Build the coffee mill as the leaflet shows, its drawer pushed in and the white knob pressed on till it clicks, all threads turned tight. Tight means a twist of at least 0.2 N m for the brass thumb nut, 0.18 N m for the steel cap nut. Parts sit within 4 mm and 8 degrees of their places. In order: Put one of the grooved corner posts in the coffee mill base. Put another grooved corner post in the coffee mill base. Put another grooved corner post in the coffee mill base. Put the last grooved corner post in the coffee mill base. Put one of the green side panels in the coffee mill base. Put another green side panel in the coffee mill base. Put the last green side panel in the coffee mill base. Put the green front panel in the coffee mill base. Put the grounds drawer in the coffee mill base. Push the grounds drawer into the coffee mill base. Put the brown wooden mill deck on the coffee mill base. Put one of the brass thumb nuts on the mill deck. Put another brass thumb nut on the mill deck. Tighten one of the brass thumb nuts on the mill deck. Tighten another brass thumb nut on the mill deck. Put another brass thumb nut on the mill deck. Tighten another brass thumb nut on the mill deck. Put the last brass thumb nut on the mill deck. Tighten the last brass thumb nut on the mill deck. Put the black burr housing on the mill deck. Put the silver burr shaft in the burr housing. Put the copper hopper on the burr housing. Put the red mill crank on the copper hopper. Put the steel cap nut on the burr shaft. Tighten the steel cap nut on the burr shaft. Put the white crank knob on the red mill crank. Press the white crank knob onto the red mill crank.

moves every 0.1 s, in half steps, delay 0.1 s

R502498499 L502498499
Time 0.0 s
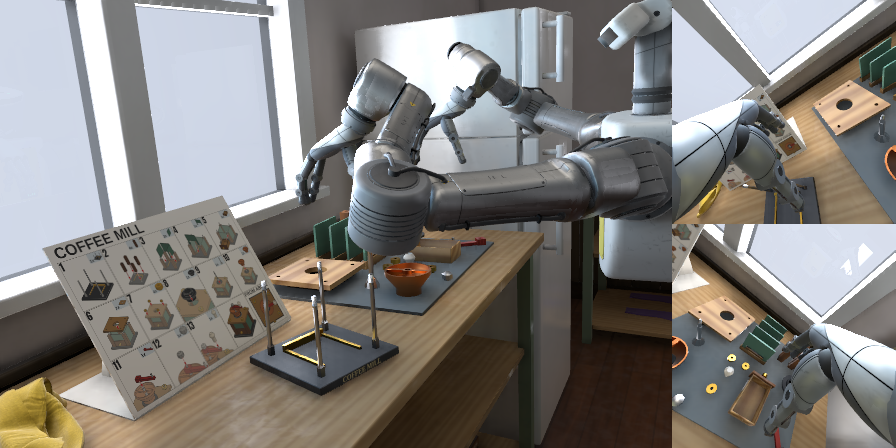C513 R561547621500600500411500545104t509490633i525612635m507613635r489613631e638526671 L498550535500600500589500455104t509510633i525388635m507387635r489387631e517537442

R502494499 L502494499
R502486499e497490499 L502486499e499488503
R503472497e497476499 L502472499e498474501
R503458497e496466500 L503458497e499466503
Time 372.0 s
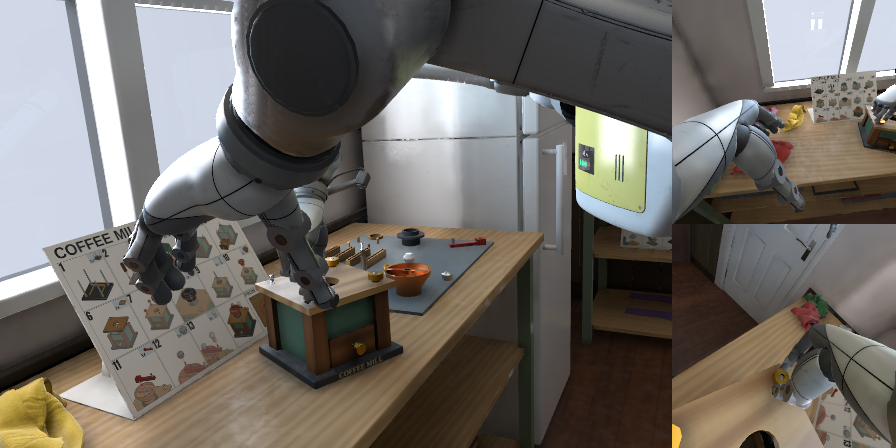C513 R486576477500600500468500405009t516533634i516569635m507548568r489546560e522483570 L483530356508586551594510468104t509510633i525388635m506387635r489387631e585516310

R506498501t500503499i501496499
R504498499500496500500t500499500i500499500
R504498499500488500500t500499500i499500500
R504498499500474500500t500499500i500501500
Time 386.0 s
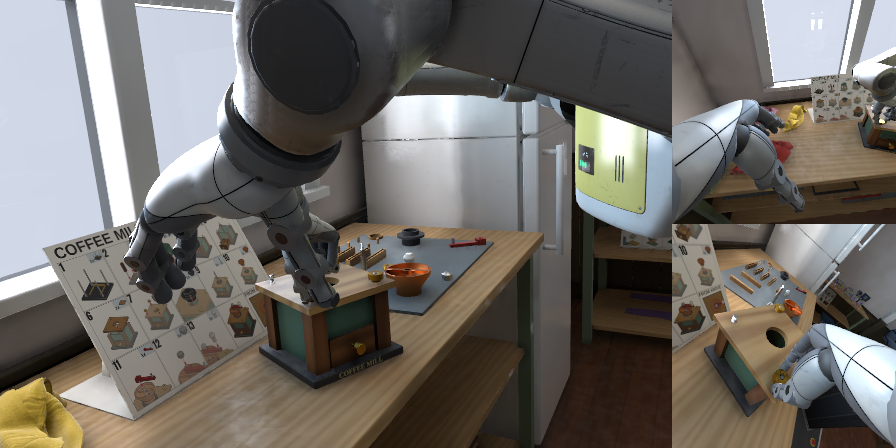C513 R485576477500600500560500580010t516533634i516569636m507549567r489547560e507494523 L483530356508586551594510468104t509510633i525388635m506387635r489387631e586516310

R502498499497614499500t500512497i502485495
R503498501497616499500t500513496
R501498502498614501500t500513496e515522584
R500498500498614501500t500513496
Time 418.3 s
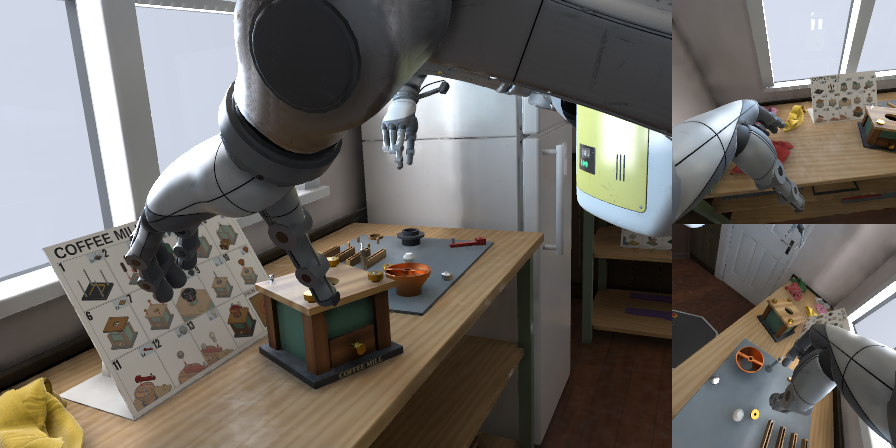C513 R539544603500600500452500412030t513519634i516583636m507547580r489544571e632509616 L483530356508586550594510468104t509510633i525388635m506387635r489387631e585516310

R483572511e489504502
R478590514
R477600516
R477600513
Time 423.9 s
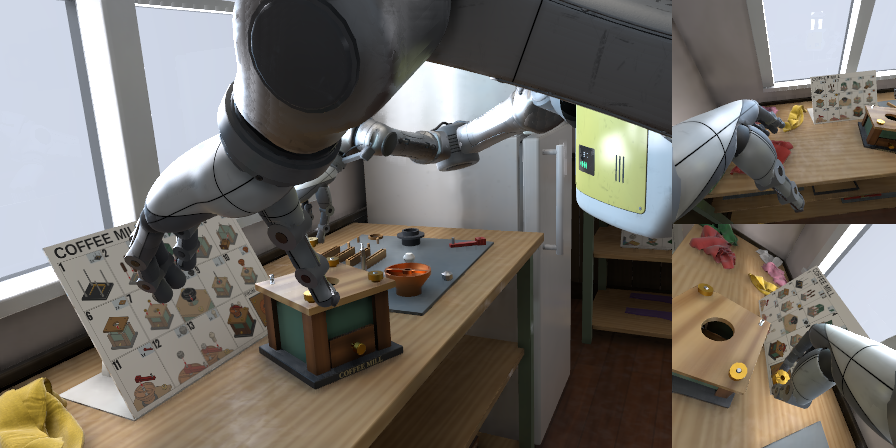C513 R482569533501600500409501459010t516532634i516568636m507548568r489547560e567540603 L483530356508586550594510468104t509510633i525388635m506387635r489387631e585516310

R451488408501522502500t500514496
R451490408501522502500t500514496
R454496413500520500500t500514496
R470512441500514500500t500514496
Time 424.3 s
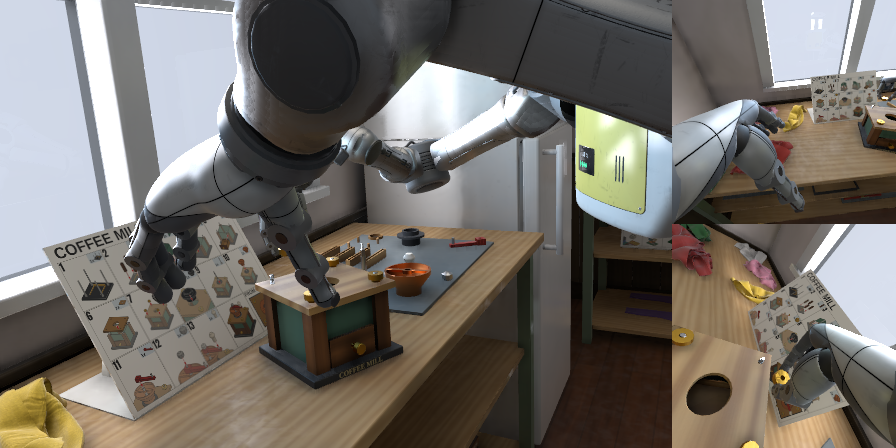C513 R471567513500600500403500475010t516532634i516568636m507548568r489547560e546547585 L483530356508586550594510468104t509510633i525388635m506387635r489387631e585516310

R487524473499508503500t500514496
R499520496t500514496
Rt500514496
R502500503t500514496
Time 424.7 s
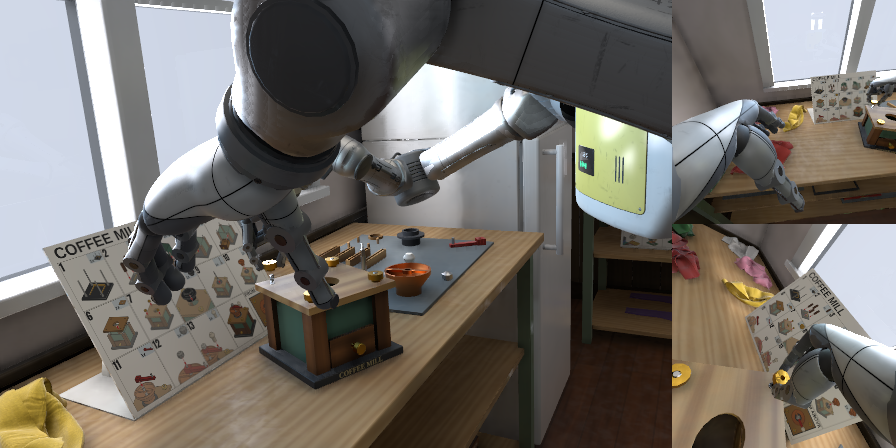C513 R466570504500600500402500482010t516532634i516568636m507548568r489547560e541551577 L483530356508586551594510468104t509510633i525388635m506387635r489387631e585516310

Rt500514496
Rt500514496
Rt500514496
Rt500514496
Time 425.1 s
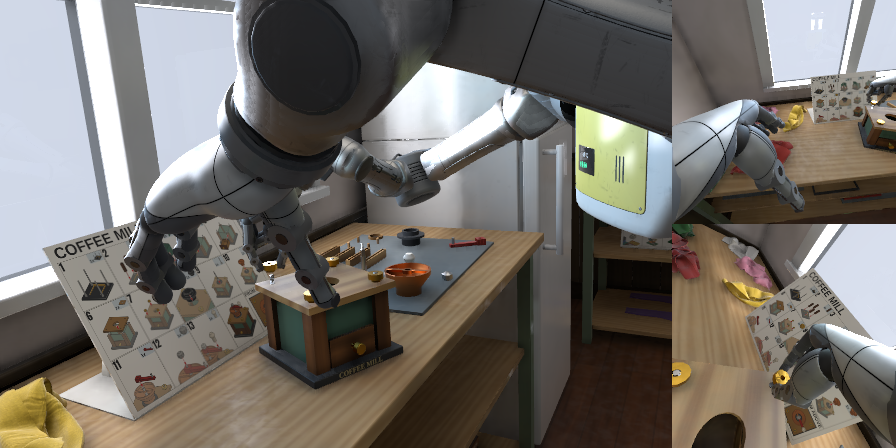C513 R466571504500600500402500482010t516532634i516568636m507548568r489547560e541551577 L483530356508586551594510468104t509510633i525388635m506387635r489387631e585516310

R502498506t500514496
Rt500514496
Rt500514496
Rt500514496
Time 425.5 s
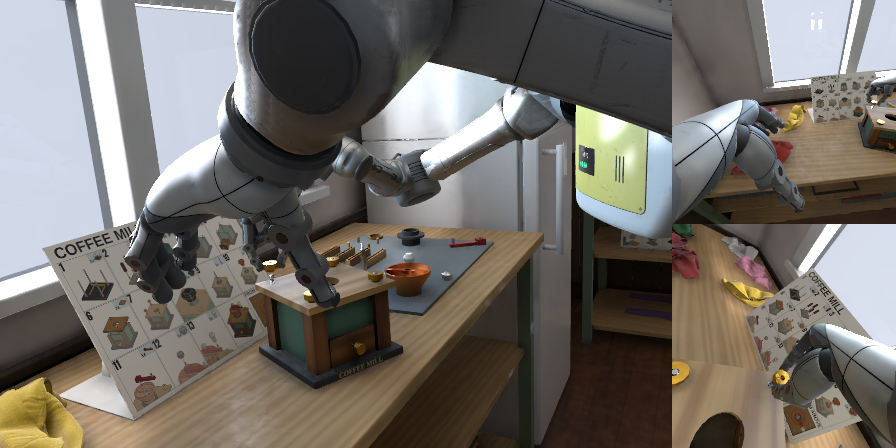C513 R466571504500600500402500482010t516532634i516568636m507548568r489547560e541551577 L483530356508586551594510468104t509510633i525388635m506387635r489387631e585516310

Rt500514496
R504498502t500514496
R506500501497500502500t500514496
R506502501t500514496
R504504502t500514496
Rt500514496
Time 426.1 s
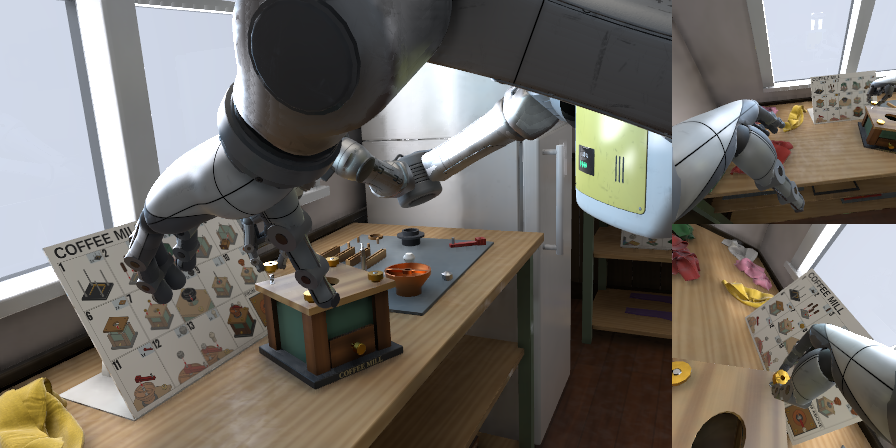C513 R466571504499600499402498482010t516532634i516568636m507548568r489547560e542551577 L483530356508586551594510468104t509510633i525388635m506387635r489387631e585516310

Rt500514496
Rt500514496
Rt500514496
Rt500514496
R503500501498500501500t500514496
R503502501498500504500t500514496
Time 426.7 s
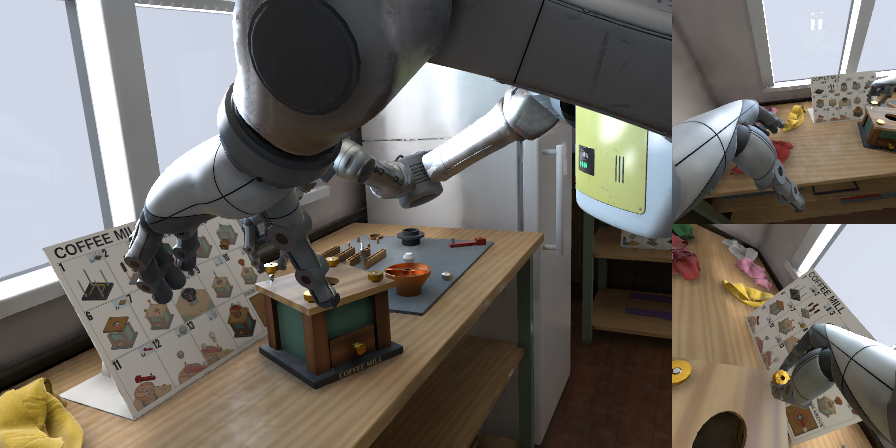C513 R466571504499600499402498482010t516532634i516568636m507548568r489547560e542552577 L483530356508586551594510468104t509510633i525388635m506387635r489387631e585516310

R504504502498500504500t500514496
R502506503t500514496
R501506502t500514496
R501508502t500514496
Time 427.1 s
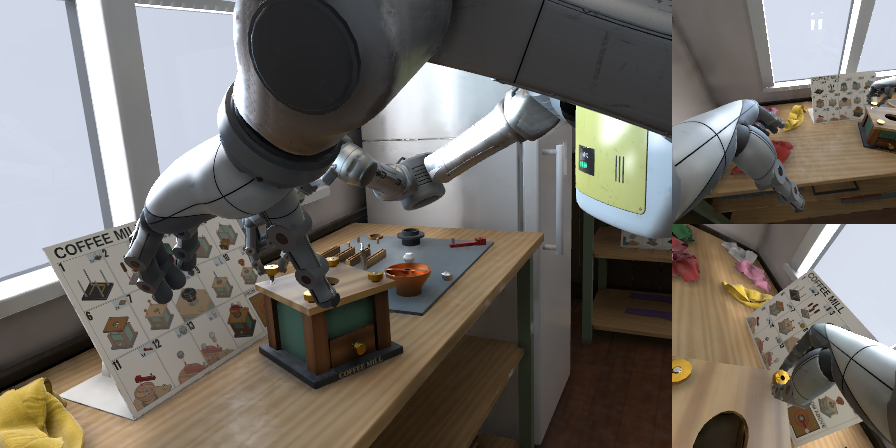C513 R466573504497600498402496482010t516532634i516568636m507548568r489547560e543553578 L483530356508586551594510468104t509510633i525388635m506387635r489387631e585516310

R501508502t500514496
R504508502t500514496
R504508502t500514496
R501508502t500514496
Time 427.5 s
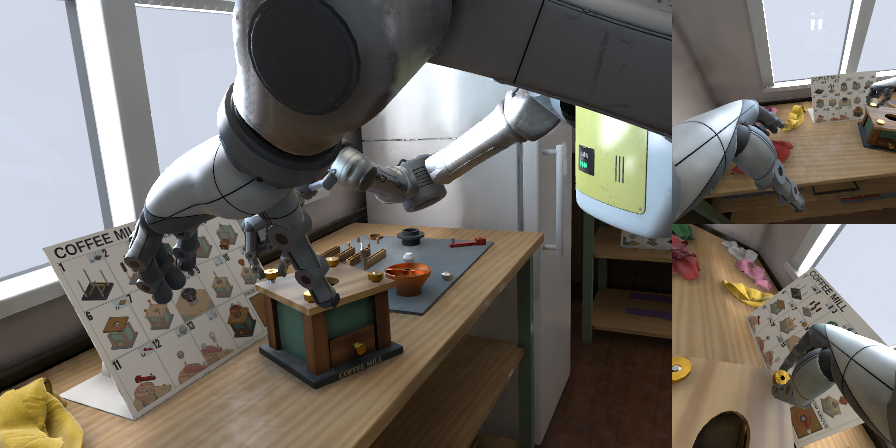C513 R466575504497600498402496482010t516532634i516568636m507548568r489547560e544554577 L483530356508586551594510468104t509510633i525388635m506387635r489387631e585516310

R501506502t500514496
Rt500513496
Rt500513496
Rt500513496
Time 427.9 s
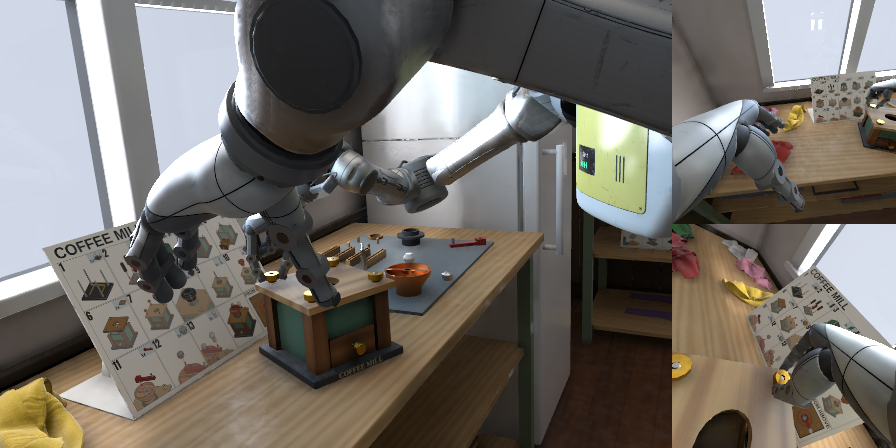C513 R466576504497600498402496482010t516532634i516568636m507548568r489547560e544555577 L483530356508586551594510468104t509510633i525388635m506387635r489387631e585516310

Rt500513496
R501500502502508499500t500514496
R499500503504522495500t500513496
R499500503504550492500t500513497
R499500503502584496500t500514496
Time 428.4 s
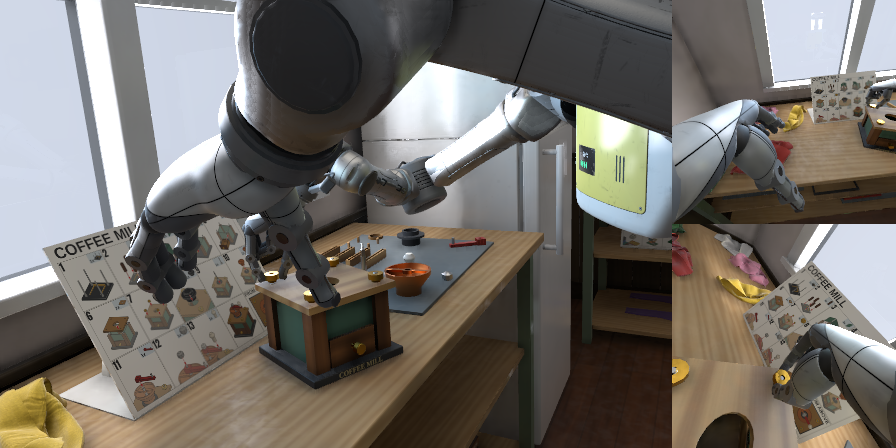C513 R466576504498600499401498489010t516532634i516568636m507548568r489547560e543555575 L483530356508586551594510468104t509510633i525388635m506387635r489387631e585516310

R501500504502594499500t500514496
R502500503503582501500t500514496e465514422
R502498499503568501500t500514496e445442479
R503498501502560499500t500515496e425366524
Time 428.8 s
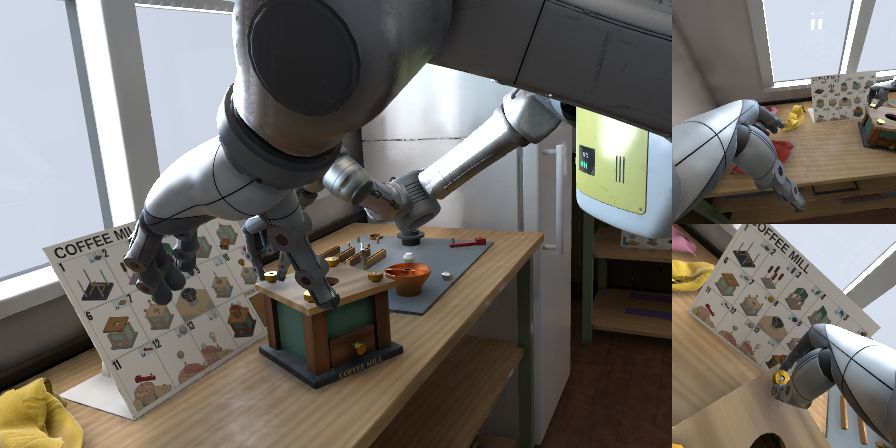C513 R466576504500600499412500547010t515532634i516568635m507548568r489547560e536560559 L483530356508586551594510468104t509510633i525388635m506387635r489387631e585516310

R502500503500566500500t500514496e418328521
R502500503499576498500t500514496e423326489
R502498503501590497500t500513497e432344456
R502498506501604497500t500513497e445374436
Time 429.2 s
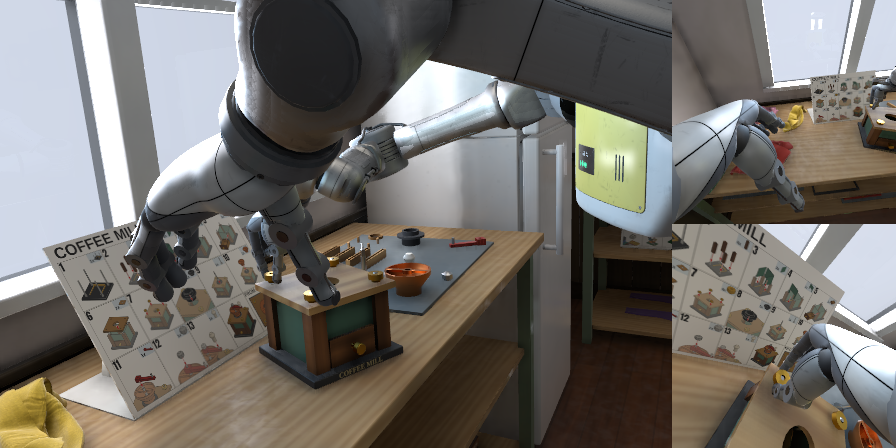C513 R466576504499600500445500584010t516532634i516568636m507548568r489547560e520529562 L483530356508586550594510468104t509510633i525388635m506387635r489387631e585516310

R502496503500586500500t499513496e464424440
R502496503500544500500t500514496
Rt500514496
Rt500514496
